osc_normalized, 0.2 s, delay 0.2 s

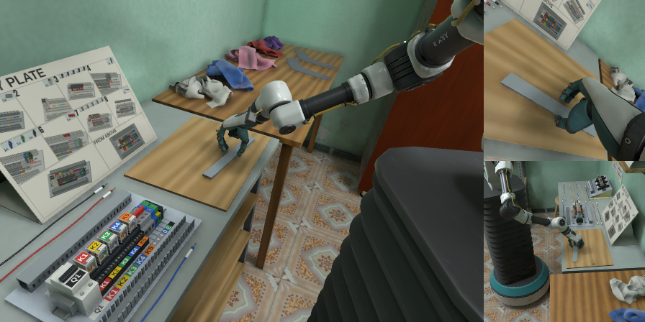R 304 -570 814, -1 1 -100, 86 -52 -1, 35, tips 15 23 124, 23 72 125, 6 73 124, -10 40 65, -21 39 59. Base. Camera 355 210 1322, -9 -81 -57, -99 3 11

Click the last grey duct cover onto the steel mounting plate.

[-0.003, 0.001, -0.019, 0.000, 0.000, 0.000, 0.19, 0.000, 0.000, 0.000, 0.000, 0.000, 0.000, 0.000, 0.000, 0.000, 0.000, 0.000, 0.000, 0.000, 0.000, 0.000, 0.000, 0.000, 0.000]
